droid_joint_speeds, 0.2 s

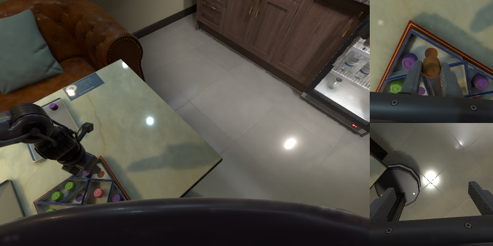R joints -15 147 10 83 -83 55 100, 457 -437 484, 1 0 -100, 0 -100 0, 110. L joints 92 78 -122 125 -64 -17 -71, 314 313 86, 0 0 -100, -41 -91 0, 28. Torso joints 751. Base. Camera 122 -2 696, 52 -1 -86, -2 -100 0

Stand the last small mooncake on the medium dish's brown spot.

[-0.01, 0.00, 0.00, -0.01, 0.00, 0.00, 0.00, 0.00, 0.00, -0.01, 0.00, -0.01, 0.00, 0.00, 0.00, 0.76, 0.000, -0.003, -0.004, 0.01]
